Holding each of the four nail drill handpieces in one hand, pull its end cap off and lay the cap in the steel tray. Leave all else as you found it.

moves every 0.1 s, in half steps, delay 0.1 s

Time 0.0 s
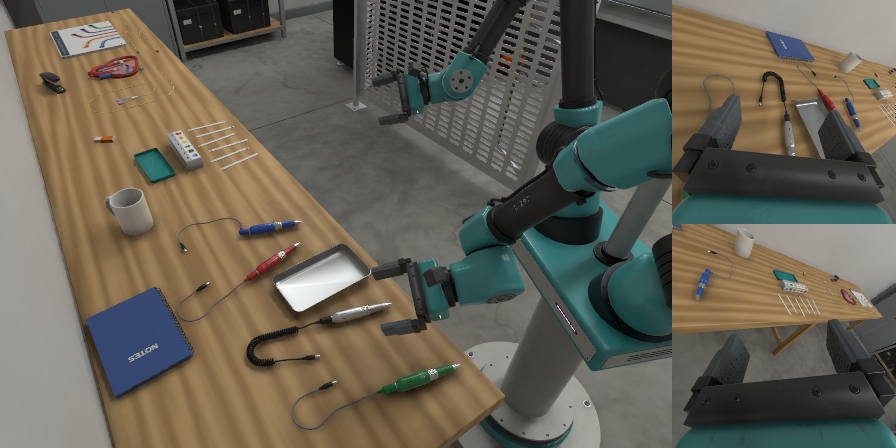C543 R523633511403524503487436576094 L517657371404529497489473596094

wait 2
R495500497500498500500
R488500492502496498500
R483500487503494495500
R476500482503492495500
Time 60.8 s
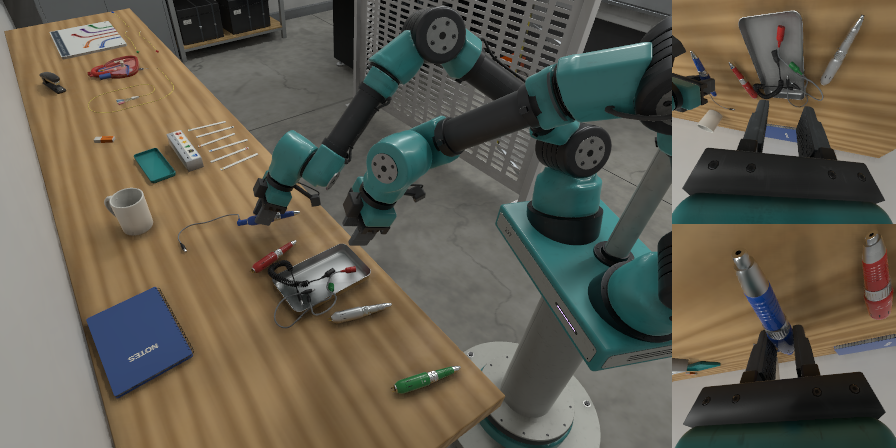C543 R451680457452587487525499403023 L507649407467593514524522406036

R514402487487494494500 L478446494524496497500
R522400479484494491500 L478450494522496496500
R533398471484494491500 L481450496522496498500
R540400464484492491500 L481452496522496498500
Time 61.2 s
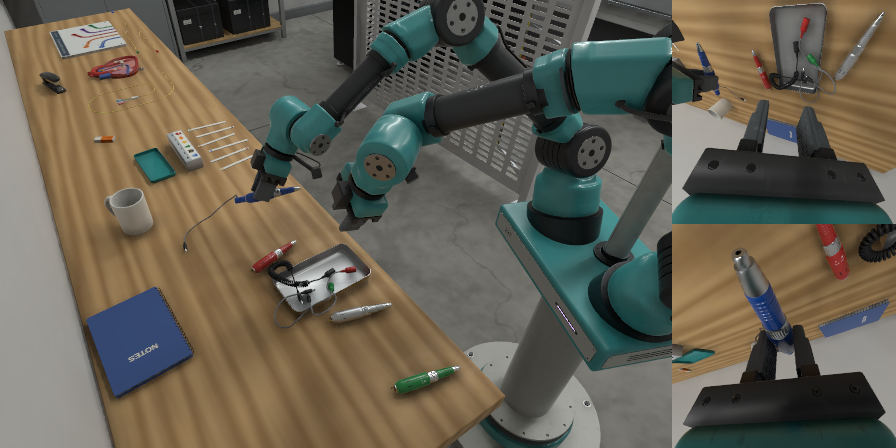C543 R454660454456587477528488405023 L503637406468590529528538412036

R549406460482492491500 L481452496520496498500
R556410454482492489500 L479450496522496498500
R565418447480492490500 L476444494524496497500
R572430439477492488500 L474440493526494497500
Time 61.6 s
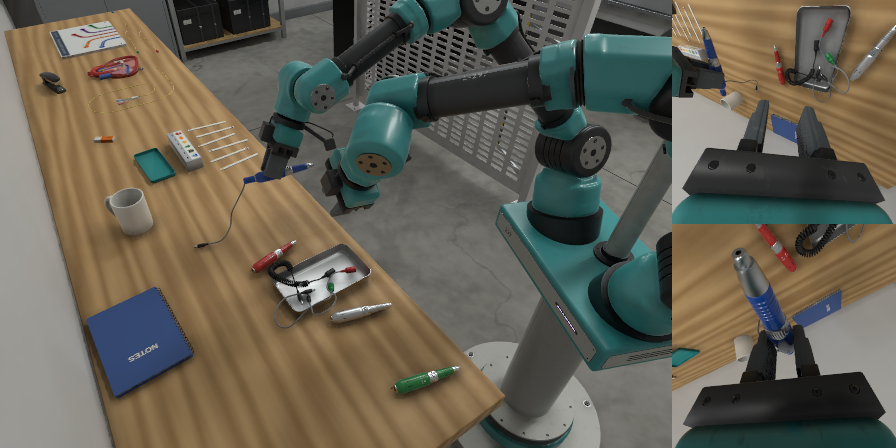C543 R464639446463585463532474409023 L499626406468585542531551420036

R576436438477492488500 L474436493528494497500
R578442438477490488500 L474438493528496497500
R578444438475490489500 L478446494524496497500
R576446438475490487500 L485462495518496499500
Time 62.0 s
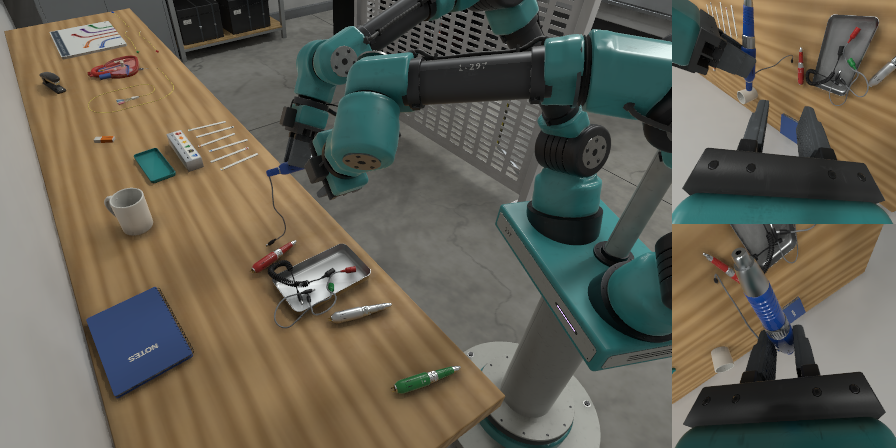C543 R480625432473580447535457417023 L493613404468576557535565433036

R570450443477490488500 L489476496510498500500
R562456451482492489500 L494488499
R544470465486494492500 L500496502502500500500
R528480476491496496500 L500500500
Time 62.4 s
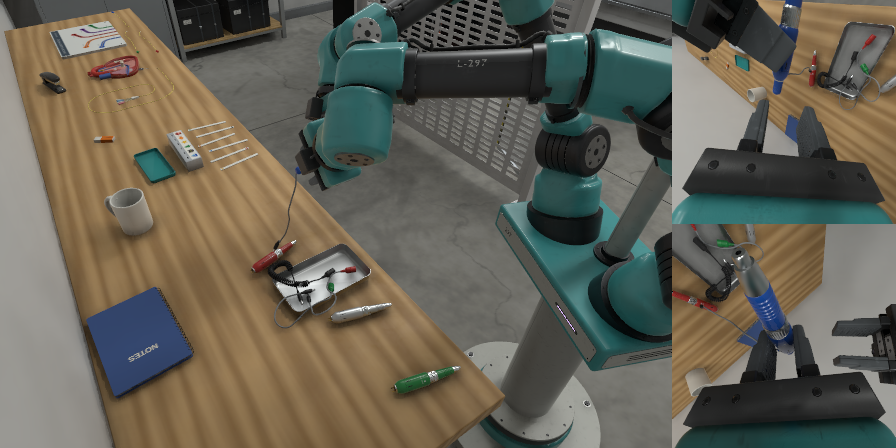C543 R495614420483572433536441427023 L490607403468571563537571440036

R514490489
hold
hold
hold
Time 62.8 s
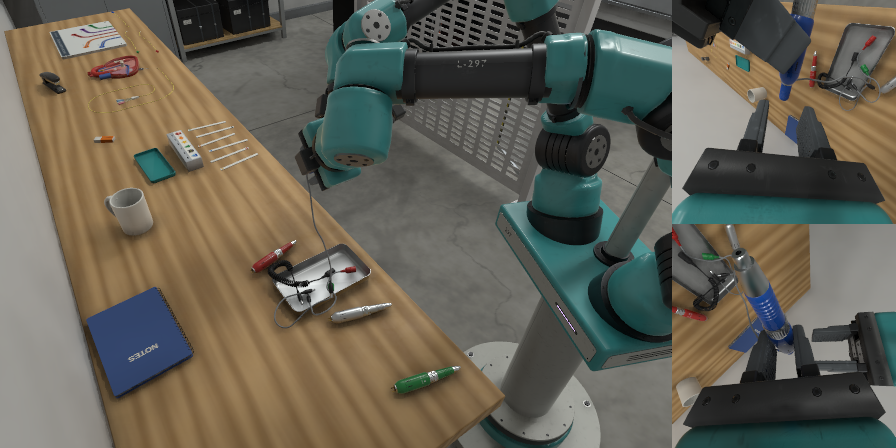C543 R499611416485570430536438430023 L490607403468570563537571440036

hold
hold
hold
hold
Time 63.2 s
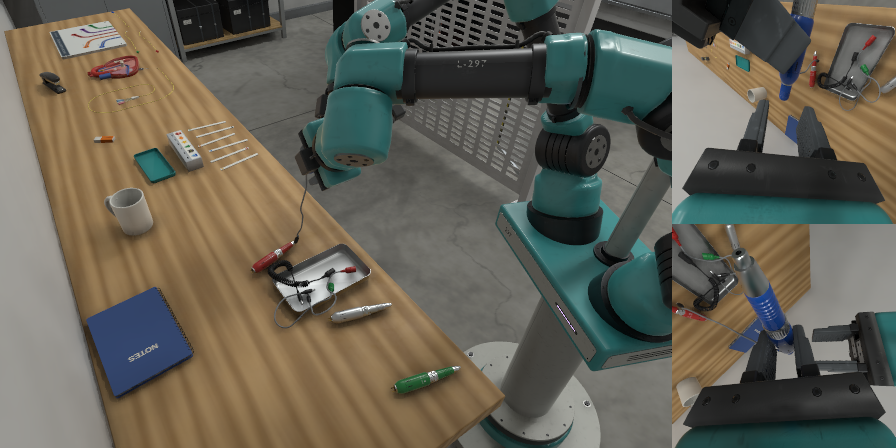C543 R499612416485570430536438430023 L490607403468570563537571440036

hold
hold
hold
hold
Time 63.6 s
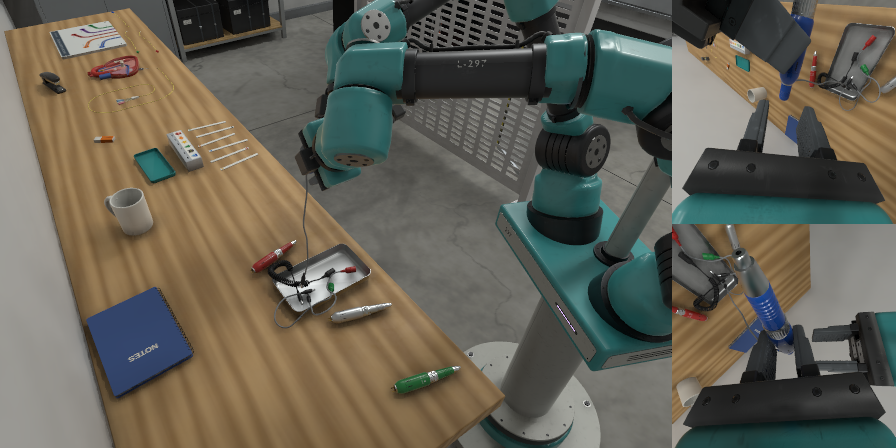C543 R499612416485570430536438430023 L490607403468570563537571440036

hold
hold
hold
hold
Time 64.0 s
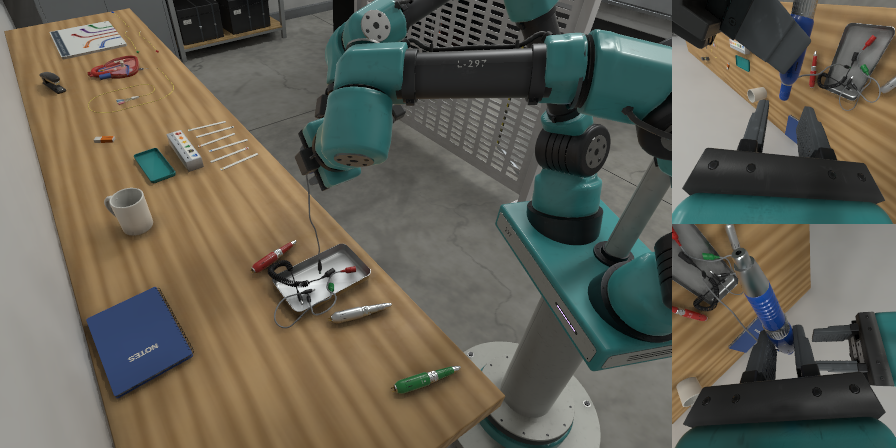C543 R499612416485570430536438430023 L490607403468570563537571440036

hold
hold
hold
hold
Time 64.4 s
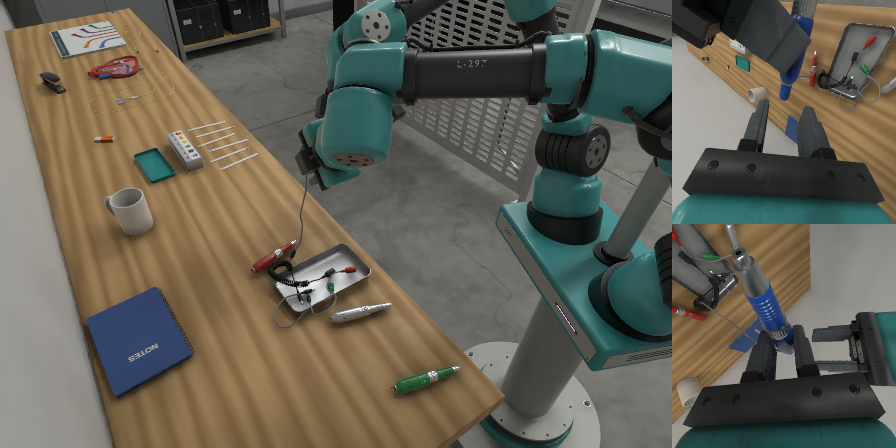C543 R499612416485570430536438430023 L490607403468570563537571440036

hold
hold
hold
hold
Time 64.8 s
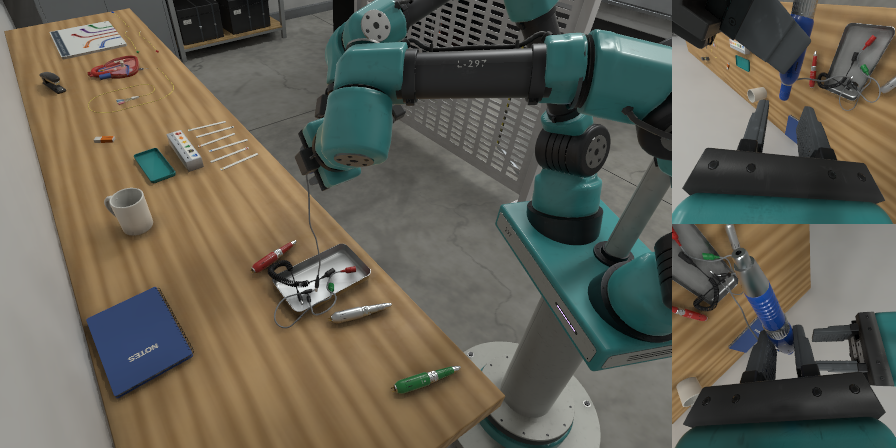C543 R499612416485570430536438430023 L490607403468570563537571440036

hold
hold
hold
hold
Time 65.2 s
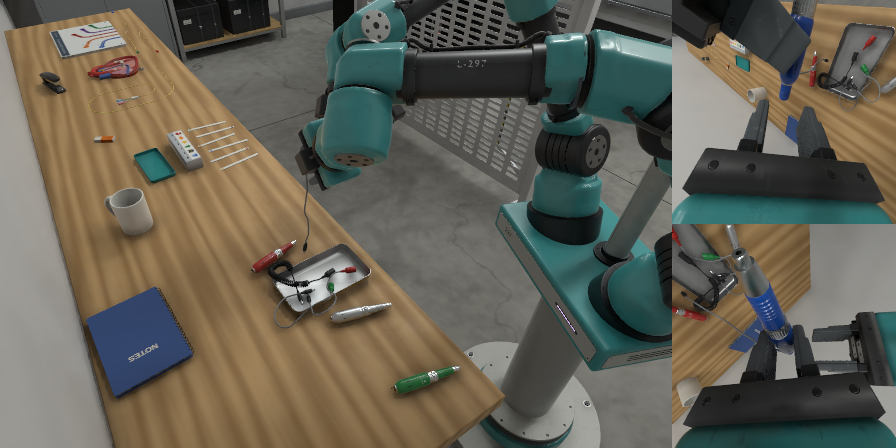C543 R499612416485570430536438430023 L490607403468570563537571440036

hold
hold
hold
hold
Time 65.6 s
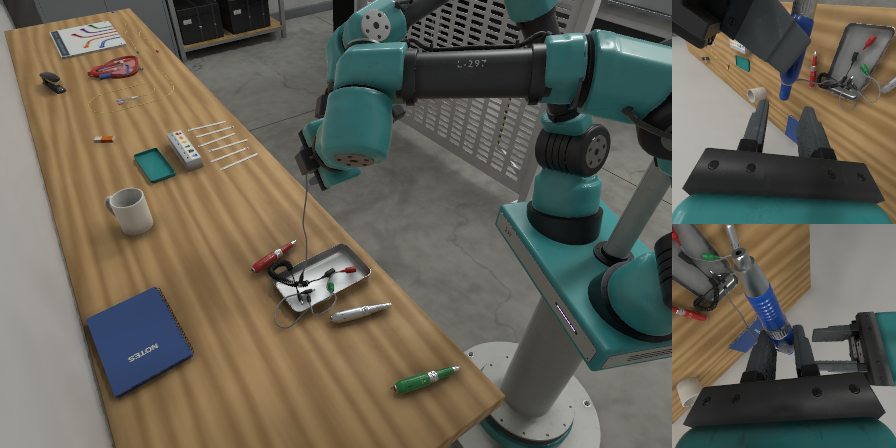C543 R499612416485570430536438430023 L490607403468570563537571440036

hold
hold
hold
hold
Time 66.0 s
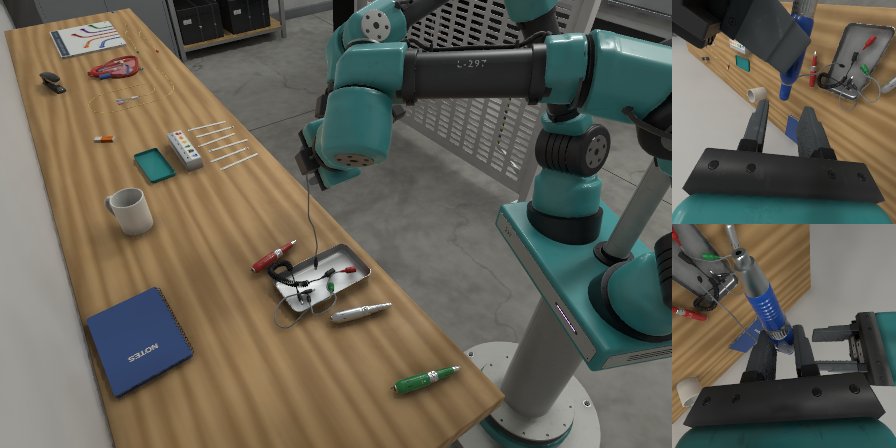C543 R499612416485570430536438430023 L490607403468570563537571440036

hold
hold
hold
hold
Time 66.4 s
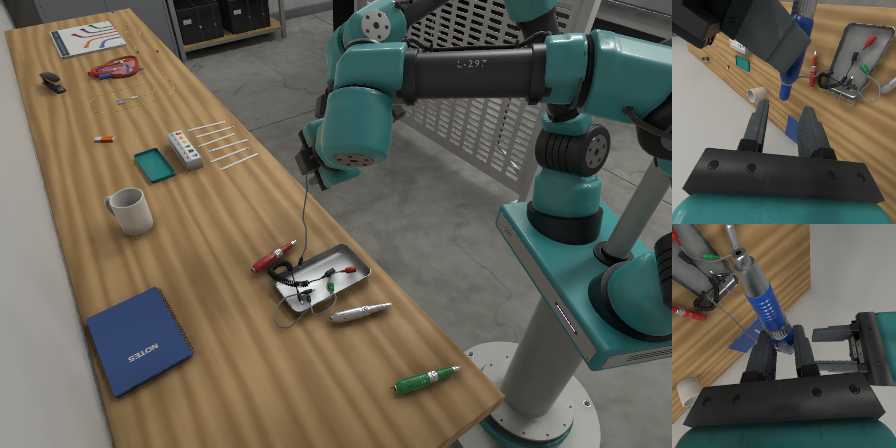C543 R499612416485570430536438430023 L490607403468570563537571440036

hold
hold
hold
hold
